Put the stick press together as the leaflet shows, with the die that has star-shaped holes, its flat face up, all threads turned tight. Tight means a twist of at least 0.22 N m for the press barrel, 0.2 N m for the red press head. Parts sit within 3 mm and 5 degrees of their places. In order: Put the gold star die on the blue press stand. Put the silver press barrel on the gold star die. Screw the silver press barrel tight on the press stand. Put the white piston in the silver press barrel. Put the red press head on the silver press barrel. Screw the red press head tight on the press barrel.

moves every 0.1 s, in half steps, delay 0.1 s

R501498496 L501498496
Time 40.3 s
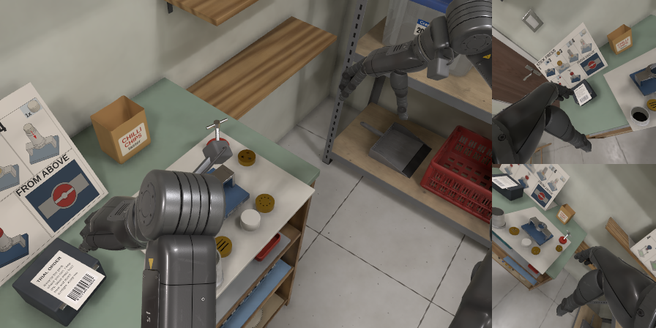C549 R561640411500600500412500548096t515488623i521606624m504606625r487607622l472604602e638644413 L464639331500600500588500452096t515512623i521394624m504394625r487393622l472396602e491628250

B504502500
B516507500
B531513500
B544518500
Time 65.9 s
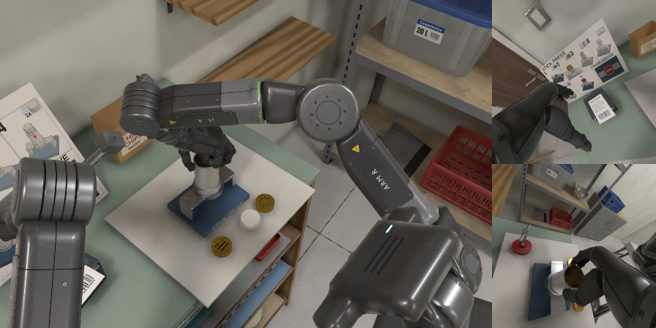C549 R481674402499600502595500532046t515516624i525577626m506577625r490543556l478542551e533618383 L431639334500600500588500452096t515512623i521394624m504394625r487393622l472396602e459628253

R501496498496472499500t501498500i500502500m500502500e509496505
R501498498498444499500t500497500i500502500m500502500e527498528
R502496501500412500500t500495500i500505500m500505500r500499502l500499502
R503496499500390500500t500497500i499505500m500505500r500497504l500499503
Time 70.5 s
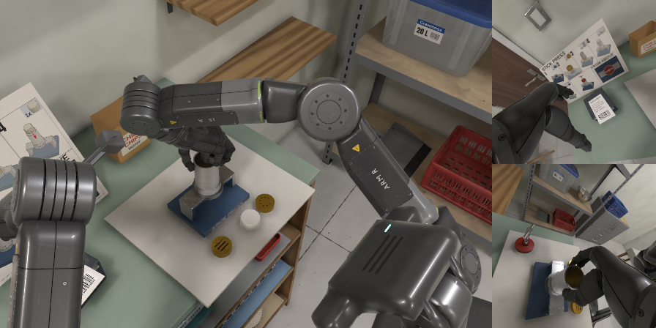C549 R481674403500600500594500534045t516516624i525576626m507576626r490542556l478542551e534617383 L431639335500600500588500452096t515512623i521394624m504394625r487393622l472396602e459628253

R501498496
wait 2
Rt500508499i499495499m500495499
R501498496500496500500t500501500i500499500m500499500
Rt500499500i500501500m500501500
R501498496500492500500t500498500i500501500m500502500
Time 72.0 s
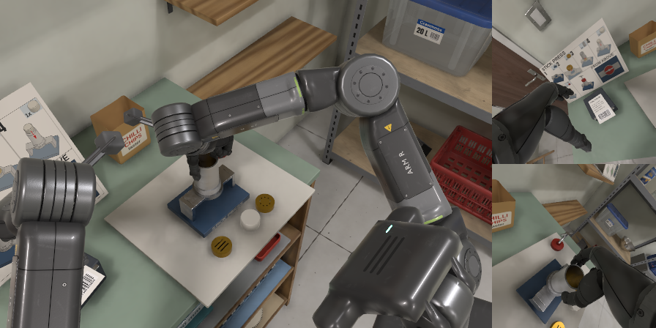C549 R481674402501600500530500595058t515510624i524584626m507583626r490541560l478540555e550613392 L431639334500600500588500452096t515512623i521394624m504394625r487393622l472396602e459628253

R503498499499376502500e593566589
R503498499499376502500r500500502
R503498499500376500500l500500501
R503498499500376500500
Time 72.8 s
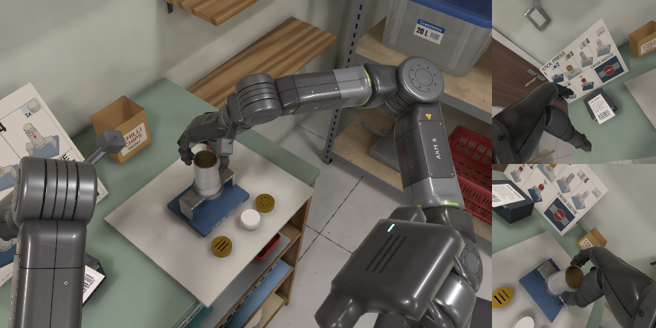C549 R481674402501600501404500530057t515511624i524583626m507583626r490540566l478539560e580636416 L431639335500600500588500452096t515512623i521394624m504394625r487393622l472396602e459628253

R499498496498466499500
R501498496498486499500
hold
hold
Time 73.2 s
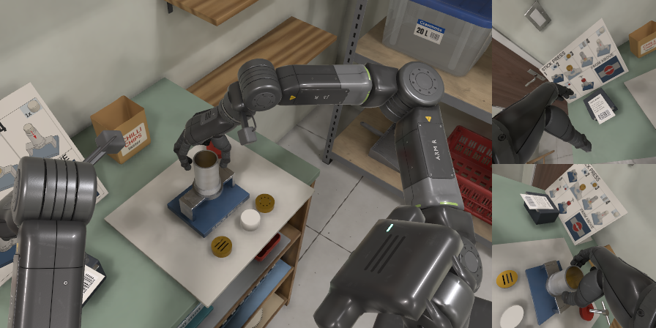C549 R481674402500600500400500501057t515511624i524583626m507583626r490540566l478539560e581638417 L431639335500600500588500452096t515512623i521394624m504394625r487393622l472396602e459628253

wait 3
R501498498
hold
R501498498
hold
hold
Rt500505500i500496500m500494500
hold
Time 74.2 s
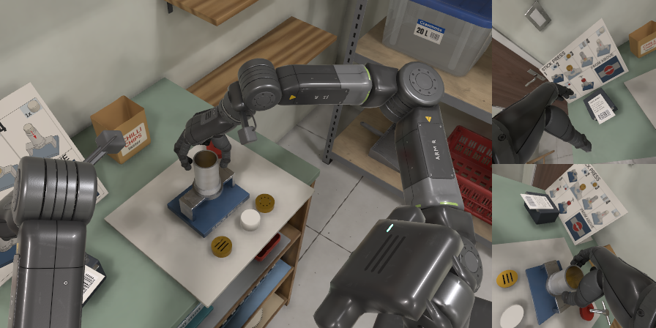C549 R481674403500600500400500502057t515511624i524583626m507583626r490540566l478539560e581639417 L431639335500600500588500452096t515512623i521394624m504394625r487393622l472396602e459628253

Ri500496500m500494500
R501498498502502501500t500504500i500495500m500494500
R501498498502508501500t500499500i500495500m500499500
R501498496500516500500i500494500m500500499
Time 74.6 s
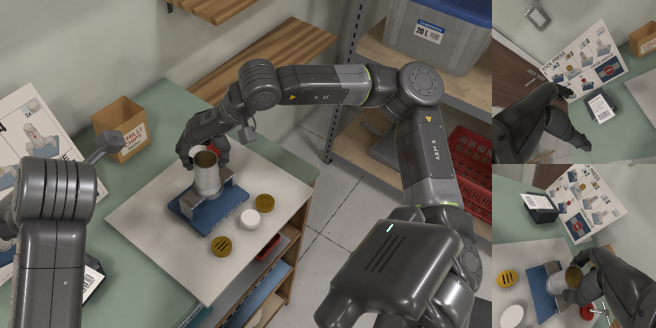C549 R481674403500600500400500502049t515515625i524579626m507577626r490540566l478539560e581639417 L431639335500600500588500452096t515512623i521394624m504394625r487393622l472396602e459628253

R501498496500536500500t500503500i500498500m499497499
R501498496500560500500t501510499i499496499m499493498r500500498l501500498
R503496499500586500500t501516498i499493498m499490498r500500497
R501496496500604500500t502517497i499491498l501500497e455444470
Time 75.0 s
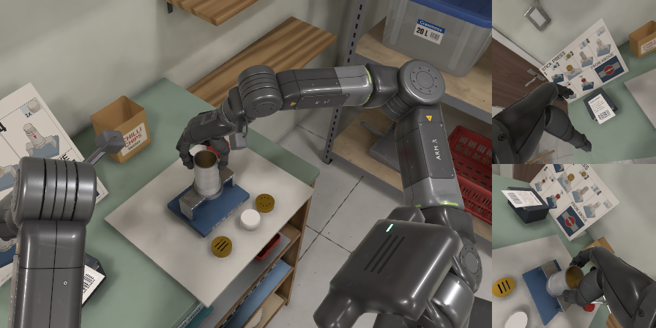C549 R481674403500600500403500523047t514514625i524576626m506577626r490540566l479539559e580636417 L431639335500600500588500452096t515512623i521394624m504394625r487393622l472396602e459628253

R501496498500616500500i499490498m500490497r500500497l501500497
R501496496502620501500m500490498r500500497e418436450
R501496498502624501500l501500498
R501496496501626498500r500500497l500500498e397454437
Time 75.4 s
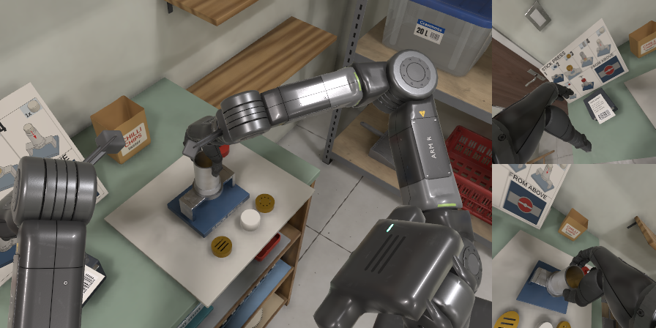C549 R481674403500600499442501581045t515516624i524576625m506576625r490540562l479539556e570626410 L431639335500600500588500452096t515512623i521394624m504394625r487393622l472396602e459628253

R501496496500624500500
R501496496500624500500r500501497l500500498
R501496496500622500500
R501498496499622497500e409500438
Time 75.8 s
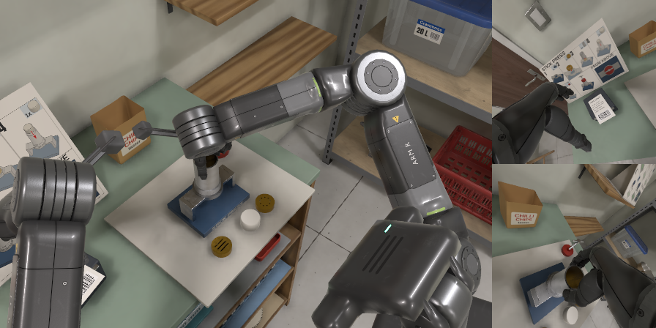C549 R481674403500600500509500600045t515515624i524576625m506576626r490540559l479539554e552620399 L431639335500600500588500452096t515512623i521394624m504394625r487393622l472396602e459628253

R501496496501616498500r500501498l500501499e422498436
R501496496500606500500e431492433
R501496496500584500500e448494439
R501496496500562500500r499501499l500501499e459492445
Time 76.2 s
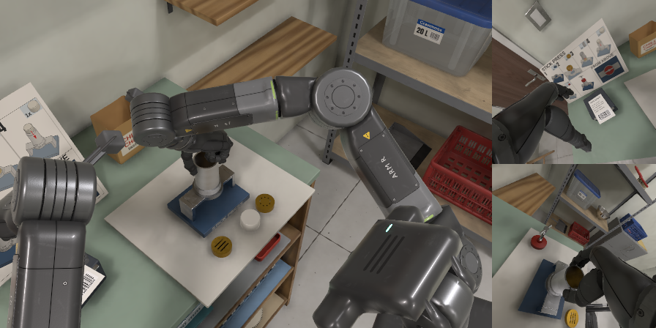C549 R481675403500600500582500557045t515515624i524576625m506576626r490541557l479540552e538619388 L431639335500600500588500452096t515512623i521394624m504394625r487393622l472396602e459628253

R499496496500534500500
hold
R501496498499502502500
hold
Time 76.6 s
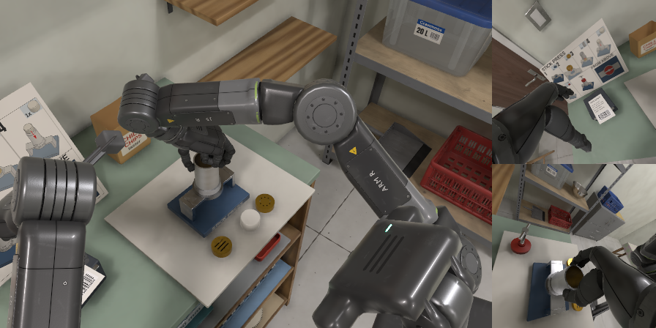C549 R481674403500600500595500531045t515516624i524576625m506576626r490542556l478541551e533618382 L431639335500600500588500452096t515512623i521394624m504394625r487393622l472396602e459628253

hold
Rt500509499i499495499m500494498r500501500l500501500
R501496496500498500500t500501500i500499500m500499500r500500499l500501500
Rt500499500i500501500m500501500r500499500l500499500
R501496496500492500500t500498500i500501500m500501500r500499500l500499500
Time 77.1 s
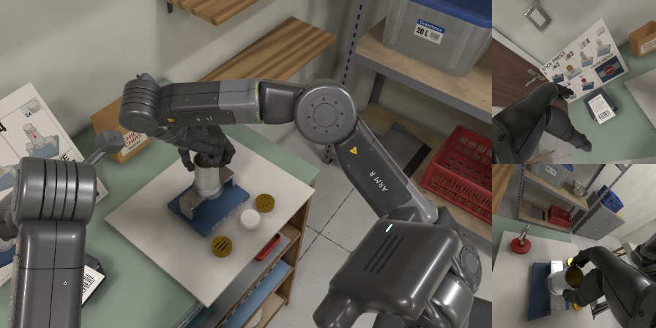C549 R481674403500600500595500531047t515515624i524577625m506577626r490542556l478542551e533618382 L431639335500600500588500452096t515512623i521394624m504394625r487393622l472396602e459628253

R501498498500470500500t500498500i500502500m500502500e511498510
R501498498500442500500t500497500i500502500m500502500r500501500e528498530
R503498499500410500500t500496500i500504500m500506499r500500503l501500501
R502498501499390502500t500497500r500499503l501499505
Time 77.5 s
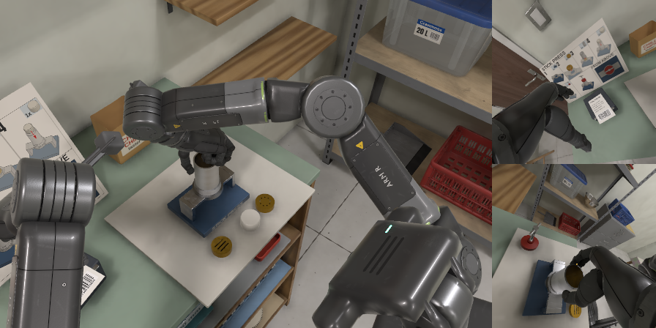C549 R481674402500600500585500553053t515513624i524580625m506580626r490542556l477540551e535617384 L431639334500600500588500452096t515512623i521394624m504394625r487393622l472396602e459628253

R503498499500378500500t500499500r500499507
R503498499500376500500m500501500e586496558
R501498498500374500500m500499500r500500503e590524578
R502498501499374502500r500500502l501500502e595546588
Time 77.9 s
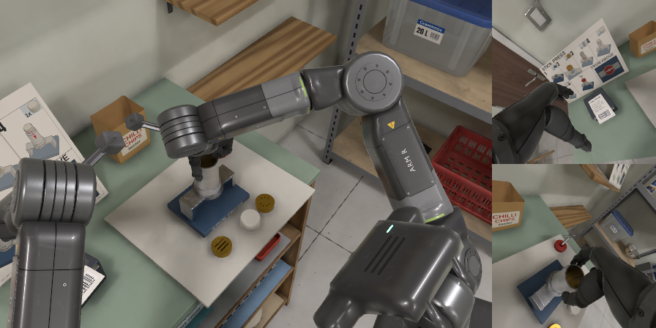C549 R481674402501600500522500598058t515511624i524583625m506584625r490540563l478539556e550613392 L431639334500600500588500452096t515512623i521394624m504394625r487393622l472396602e459628253

R502496501499374502500r500500502
R504498499500378500500
R503498497500378500500r500500502l500500502
R501498498500378500500e578564551
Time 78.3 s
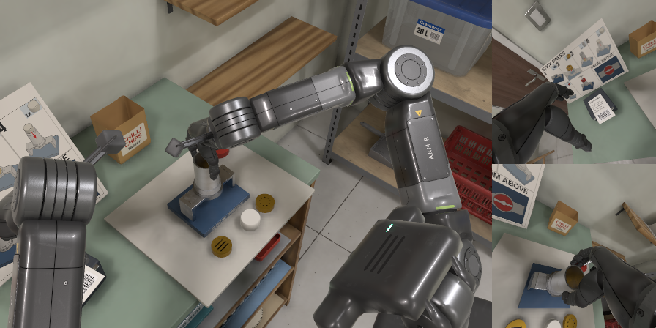C549 R481674402501600500443500582057t515511624i524583625m506583625r490540565l479539558e568622407 L431639335500600500588500452096t515512623i521394624m504394625r487393622l472396602e459628253

R500498500499384502500
R502498501499396502500
R503500499497418501500
R501498498498438499500
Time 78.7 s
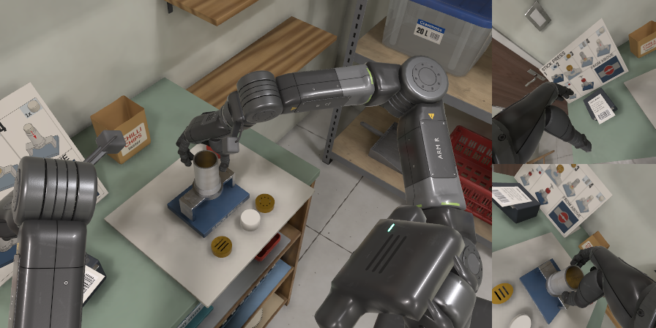C549 R481674403500600501403500522057t515511624i524583625m506583625r490540566l478539559e580634415 L431639335500600500588500452096t515512623i521394624m504394625r487393622l472396602e459628253

R499498497500466500500
R501498498500486500500
hold
hold
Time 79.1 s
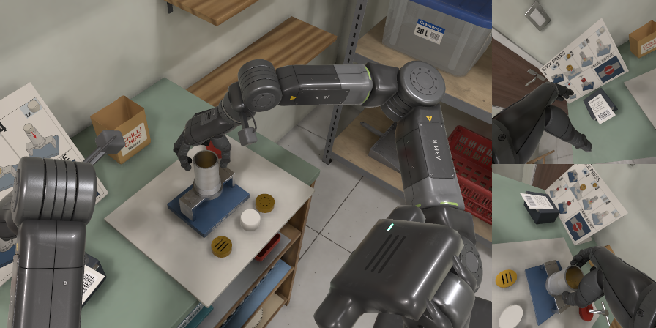C549 R481674403500600500400500501057t515511624i524583625m506583625r490540566l478539559e581638417 L431639335500600500588500452096t515512623i521394624m504394625r487393622l472396602e459628253

hold
Rt500505500i500495500m500495500
hold
R501498496500502500500t500505500i500495500m500495500
Rt500504500i500495500m500495500
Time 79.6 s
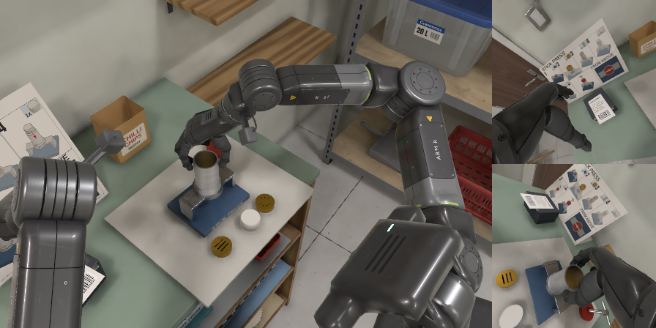C549 R481674403500600500400500501050t515514624i524579625m506579625r490540566l478539559e581638417 L431639335500600500588500452096t515512623i521394624m504394625r487393622l472396602e459628253

R501496496500508500500t500499500i500495500m500495500
R501496498500516500500t501500500i500499500m500499500e497488495
R501498496500536500500t501507499i499498499m500498499r500500499
R501498496500558500500t502514498i499495499m500496498r500500497l501500497
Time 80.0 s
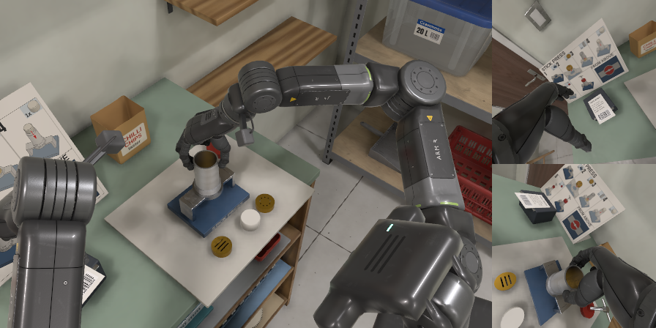C549 R481674403500600500400500509048t514514624i524577626m506577626r490540566l478539559e581637417 L431639335500600500588500452096t515512623i521394624m504394625r487393622l472396602e459628253

R501496496500584500500t502517498i499493499m500493498e476452477
R499496496500602500500r500500497
R499496496502616501500t502516498i499491499m500492499r500500497l501500498
R499496497503620499500l501500498e413454459
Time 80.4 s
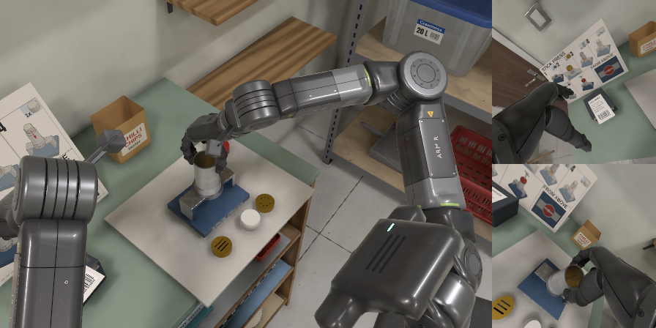C549 R481675403500600499420501560046t514517624i524577625m506577625r490540563l479539556e578630413 L431639335500600500588500452096t515512623i521394624m504394625r487393622l472396602e459628253

R499496497503622499500m500491498r500500497l500500498
R499496497500622500500t503516498r500500497l500500498
R501496496500620500500e401464436
R501498496500622500500r500501497l500501498
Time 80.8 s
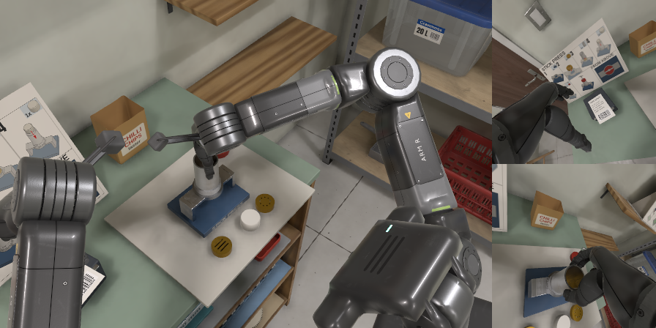C549 R481674403500600499487501599045t513516624i524576625m506576625r490540559l479539554e562622405 L431639335500600500588500452096t515512623i521394624m504394625r487393622l472396602e459628253

R501496496501622498500
R499498497501620498500e407512449
R499498497501614498500m499493498r500501499l500501499e418512448
R501498498501602498500e433500440
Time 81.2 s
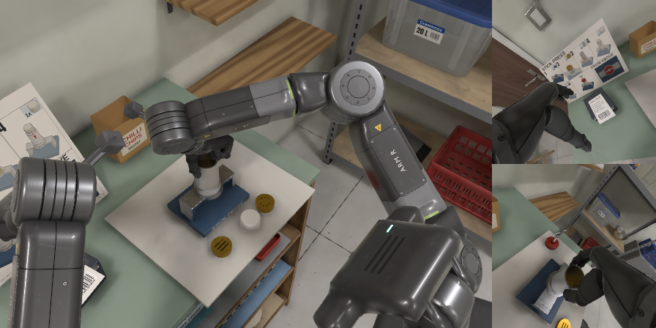C549 R481675403500600500561500579045t513516624i524576625m506576625r490541557l478540552e545619395 L431639335500600500588500452096t515512623i521394624m504394625r487393622l472396602e459628253

R501496496500582500500e448492441
R501496498500562500500t504517497r499501499l500501499e461492447
R501496498499536502500
hold
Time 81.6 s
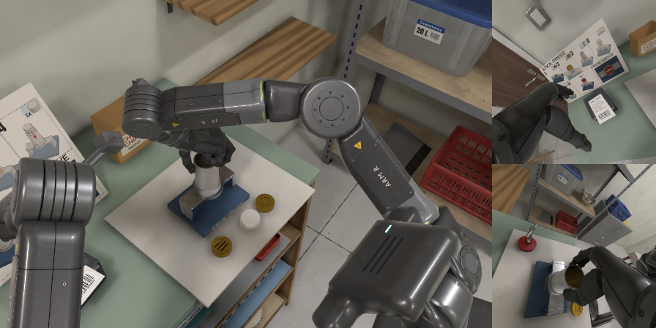C549 R481675403500600500592500539045t514517624i524577625m506577625r490542556l478542551e535618384 L431639335500600500588500452096t515512623i521394624m504394625r487393622l472396602e459628253

R501496498500504500500
hold
hold
hold
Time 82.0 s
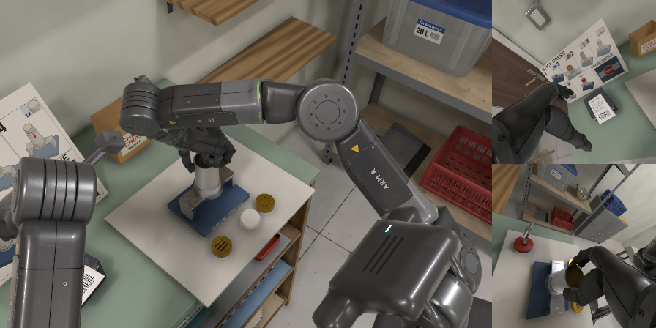C549 R481674402500600500593500536045t515517624i524577625m506577625r490542556l478542551e533618383 L431639335500600500588500452096t515512623i521394624m504394625r487393622l472396602e459628253

Rt502508499i499495499m500495499
R503498499500498500500t500501500i500499500m500499500
Rt500499500i500501500m500501500
R503498499500494500500t500498500i500501500m500502500
R503498499500474500500t500498500i500502500m500502500
R503498499500446500500t500498500i500503500m500503500e526488517
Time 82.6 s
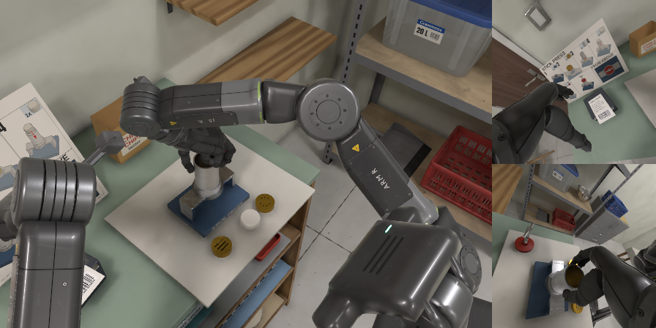C549 R481675402500600500592500538049t514515624i524579625m506579625r490542556l478542551e534618383 L431639335500600500588500452096t515512623i521394624m504394625r487393622l472396602e459628253

R503496499500416500500t500495500i500505500m500504500r500498502l500499501
R503496499500394500500t500496500i500503500r500498506l501498505
R503498499500382500500m501502500r500500505l500498504
R503498499500380500500r500500504l501498506e583500561
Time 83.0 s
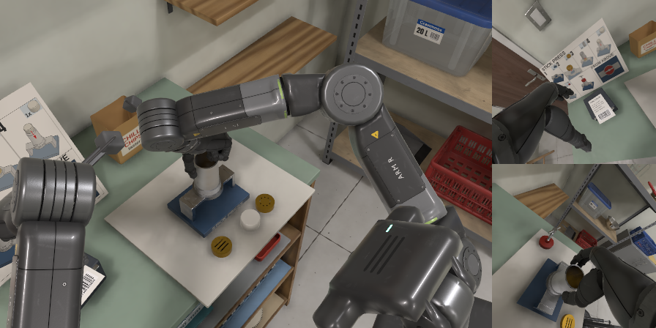C549 R481675403500600500557500582058t514511624i524583625m506583625r490540559l478540554e542614387 L431639334500600500588500452096t515512623i521394624m504394625r487393622l472396602e459628253

R501498498500382500500t501500500e586528579
R501498498500382500500r500500502l501499504e586552589
R503498499500380500500r500500502
R503496499500382500500
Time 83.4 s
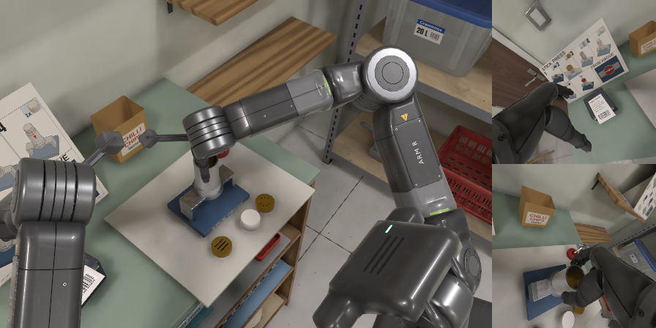C549 R480675402500600500482500598058t515510624i524583625m507583625r490541563l478539558e558617400 L431639335500600500588500452096t515512623i521394624m504394625r487393622l472396602e459628253

R503496499500380500500r500500502
R503498499500384500500r500500502
R502500501497390501500
R503500499497402501500 L501498498
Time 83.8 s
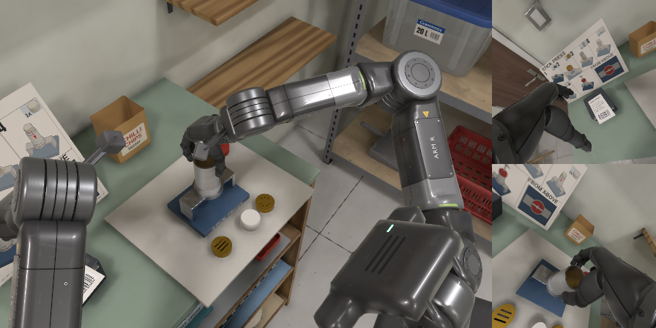C549 R481674402501600501418500557058t515510624i524583625m507583625r490541565l479539559e575628412 L431639335500600500588500452096t515512623i521394624m504394625r487393622l472396602e459628253

R501498498497420501500
R501498498500440500500
R501498498500466500500
R501498498
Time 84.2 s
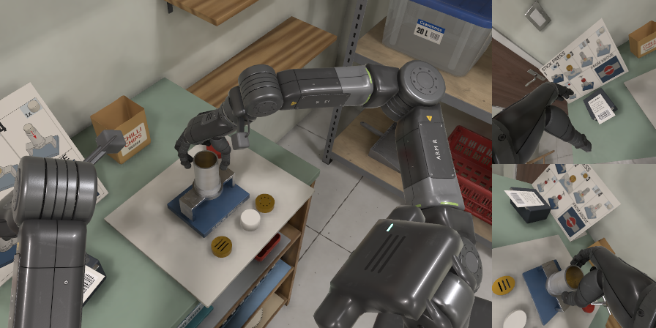C549 R481674403500600500401500512058t515510624i524583625m507583625r490541565l479539559e581637417 L431639335500600500588500452096t515512623i521394624m504394625r487393622l472396602e459628253

hold
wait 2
Rt500505500i500495500m500495500
R501498496500502500500
Ri500495500m500495500
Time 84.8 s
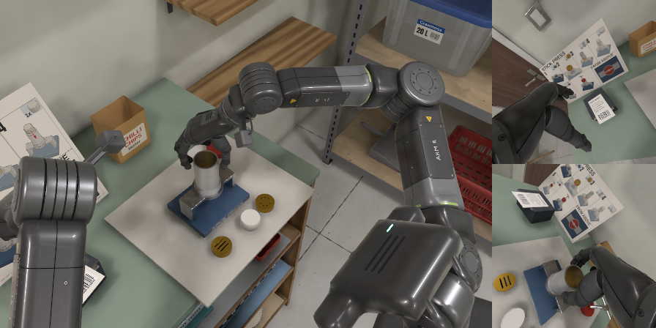C549 R481674403500600500400500509057t515511624i524582625m507582625r490541565l479539559e581638417 L431639335500600500588500452096t515512623i521394624m504394625r487393622l472396602e459628253

R501498496500502500500t500504500i500495500m500495500
R501496498500506500500t500499500i500495500m500495500
R501496498500516500500i500498500m500499500e496486494
R501498498500534500500t501509499i499496500m500496499
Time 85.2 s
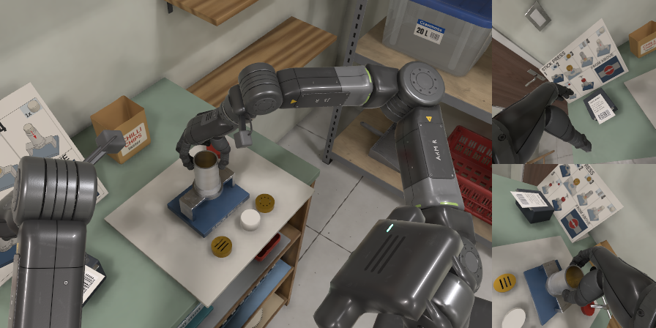C549 R481674403500600500401500511048t515514625i524577626m507577626r490541565l479539559e581638417 L431639335500600500588500452096t515512623i521394624m504394625r487393622l472396602e459628253

R503498497500556500500t501519497i499492498m499492497r500500497l501500498
R503498497500580500500t502526495i498488498m499488497
R501498496501600498500m499488496l501501497e452442467
R499496496503612499500t503524495i498485497m500486496r500500497l501501497
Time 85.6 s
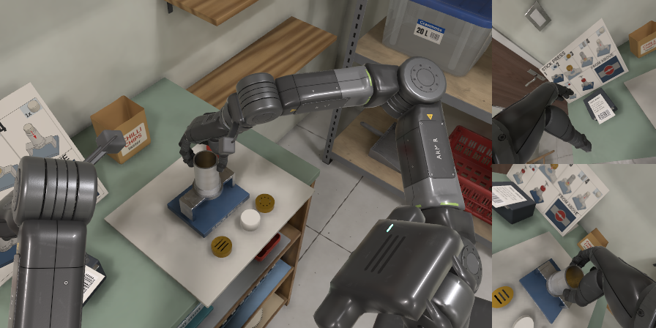C549 R481675403500600499409500542045t514517624i524576625m506577625r490541563l479539558e579633415 L431639335500600500588500452096t515512623i521394624m504394625r487393622l472396602e459628253

R501496496502612501500
R501496498502608501500r500500497l500500498
R501496498500594500500r500501497l500500498e421464453
R501496496500578500500
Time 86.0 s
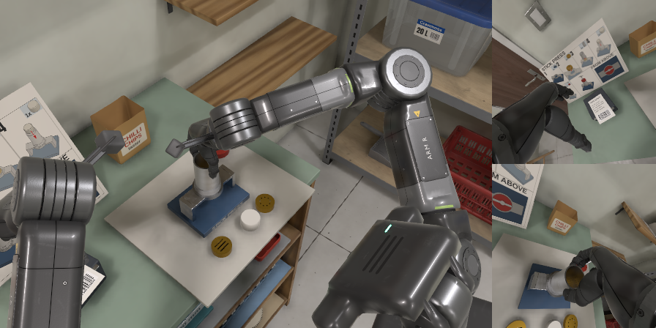C549 R481675403500600500459500591044t514516624i524575625m506576625r490541561l479540555e566623407 L431639335500600500588500452096t515512623i521394624m504394625r487393622l472396602e459628253

R501496496500558500500i498487498m500487497r500501497l500501498
R501496496500544500500
R501496496500538500500
R501496496500536500500r500501498l500501498
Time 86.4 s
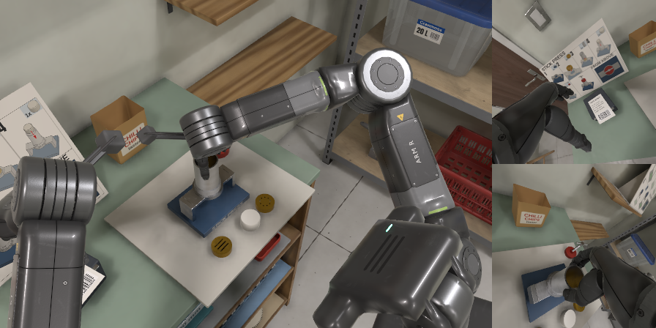C549 R481675403500600500501500600044t514516624i524575626m506576625r490542557l478540553e556619401 L431639335500600500588500452096t515512623i521394624m504394625r487393622l472396602e459628253

R501496496500534500500
R501496496500534500500
R501496496500534500500
R501496496500534500500
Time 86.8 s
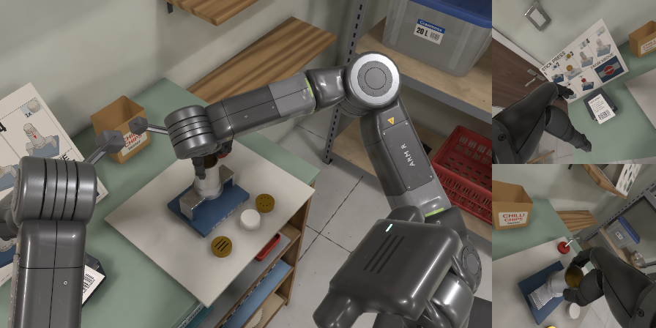C549 R481675403500600500525500597044t514516624i524576626m506576626r490542556l478541551e551619398 L431639335500600500588500452096t515512623i521394624m504394625r487393622l472396602e459628253

R501498496500536500500
R501498496500536500500
R501496496500536500500e471500480
R501496496500534500500
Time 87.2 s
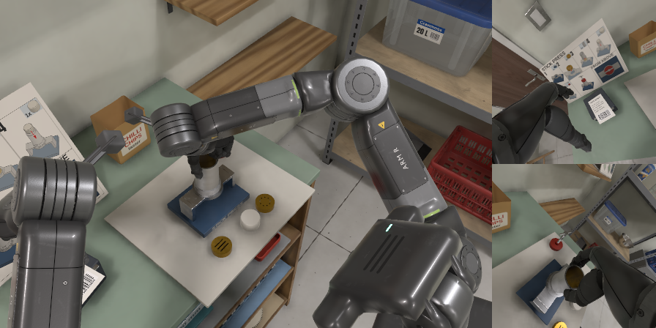C549 R481675403500600500546500589044t513517624i524575626m507576626r490542556l478541551e546620396 L431639335500600500588500452096t515512623i521394624m504394625r487393622l472396602e459628253

R501496496500536500500
R501498496500536500500t507524495i498486497m499486496
R501496496498534499500
R503496497498528499500
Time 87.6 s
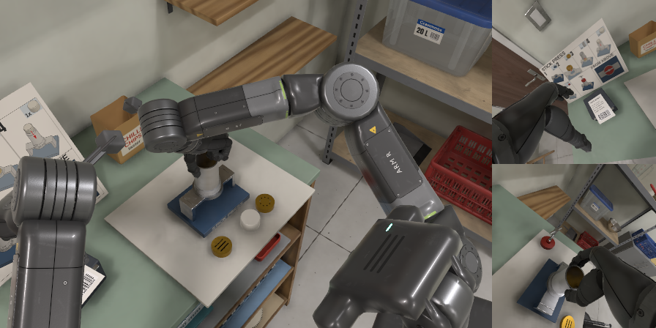C549 R481675403500600500565500576044t511517624i525575626m507577626r490542556l478541551e542620393 L431639335500600500588500452096t515512623i521394624m504394625r487393622l472396602e459628253

R503496497500520500500t510524495e485502489
R502496494500516500500
R502496494500514500500
R501496496499514502500t511525495e489498488
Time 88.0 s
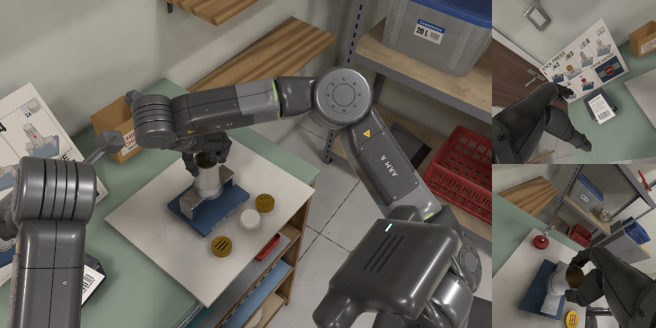C549 R481675403500600500575499566044t511517624i525575626m507576626r490542556l478541551e539621391 L431639335500600500588500452096t515512623i521394624m504394625r487393622l472396602e459628253

R501496496499512502500
R501496496500512500500e490496486
R501496496500514500500t512525495i496486497
R501498498500500500500
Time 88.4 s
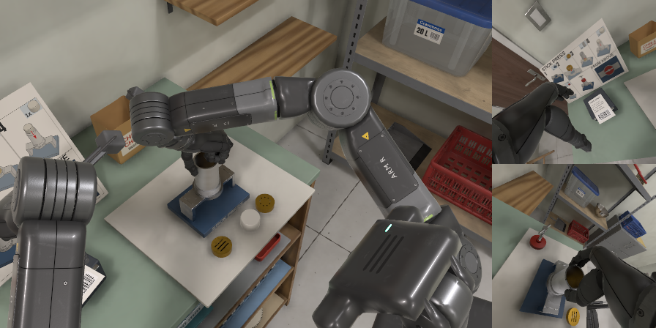C549 R481675403500600500579500561044t511517624i526575625m507576626r490542556l478541551e538620390 L431639335500600500588500452096t515512623i521394624m504394625r487393622l472396602e459628253

Rt514525495
hold
hold
hold
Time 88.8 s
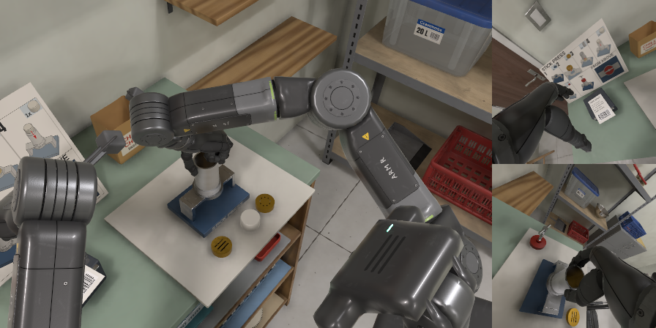C549 R481675403500600500579500562044t512517624i525575626m506576626r490542556l478541551e538619389 L431639335500600500588500452096t515512623i521394624m504394625r487393622l472396602e459628253

Rt512522496i497488498m499488497
Rt505509499i499495499m500495499
Rt500499500i500501500m500501500
R501496496t500499500i500501500
R503488497t500498500i500502500m500501500
R503476497t500498500i500502500m500502500
R511460493500494500500t500496500i499504500m500504500r500500501e512480489
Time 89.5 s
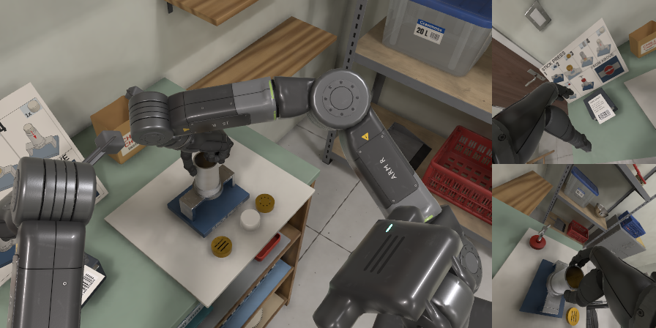C549 R481674403500600500579500561049t512515624i526578626m506579626r490542556l478541551e538619389 L431639335500600500588500452096t515512623i521394624m504394625r487393622l472396602e459628253

R521454488500484500500t502493500i499508500m500508500r500497503l501498503e527468490
R538464479500466500500t503495500i499506500m500505500r500498506l501498505
R553482473500450500500r500499504l500499504
R559512469500438500500i499500500m500500499r500500503l500499506
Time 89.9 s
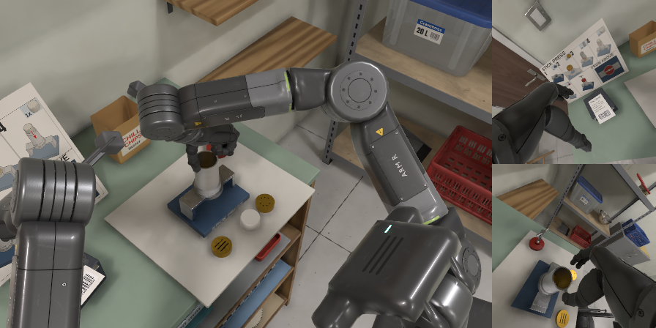C549 R485667400500600500569500572061t514509624i525585626m506585626r490540560l479539554e544614388 L431639334500600500588500452096t515512623i521394624m504394625r487393622l472396602e459628253

R554538471500434500500t501500500r500501504
R549562474500434500500
R544572474500432500500r500501503e560516543
R545576473498432499500r500500502e555534552
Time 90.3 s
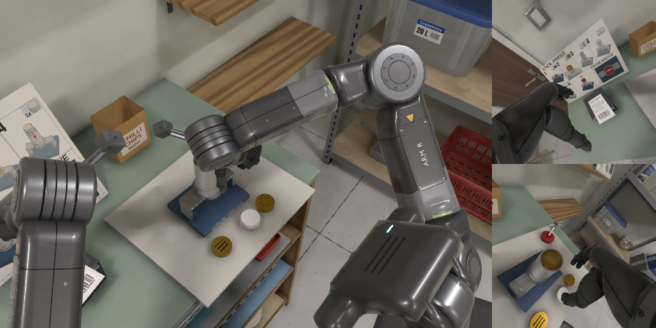C549 R495675395499600500533500595061t515509624i524585626m506585625r490541564l478539559e558612396 L431639335500600500588500452096t515512623i521394624m504394625r487393622l472396602e459628253

R544576474498434499500e548550558
R541572478500442500500r500499501e541554554
R531564483500454500500e530552543
R521548486500470500500e515546532
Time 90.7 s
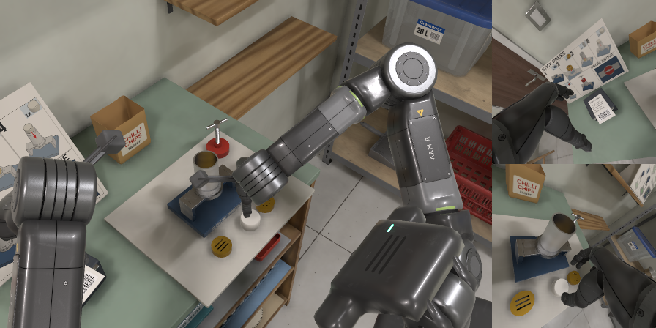C549 R503690390500600500492500600061t515509624i524585626m506585625r490541566l478539559e568620406 L431639335500600500588500452096t515512623i521394624m504394625r487393622l472396602e459628253

R511530493500484500500e503536522
R504512495e500518513
hold
R501498498
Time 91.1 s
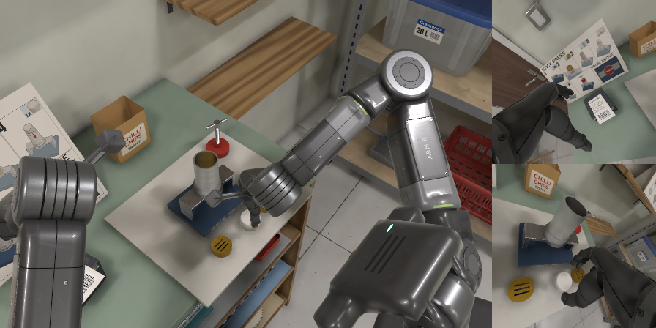C549 R505696389500600500481500598061t515509624i524585626m506585625r490540566l478539559e570626411 L431639335500600500588500452096t515512623i521394624m504394625r487393622l472396602e459628253

hold
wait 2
R501510498t500503500i500498500m500497500
R501522498t500504500i500499500m500498500
R501532498t501511500i500496500m500495500r500500498l501501499
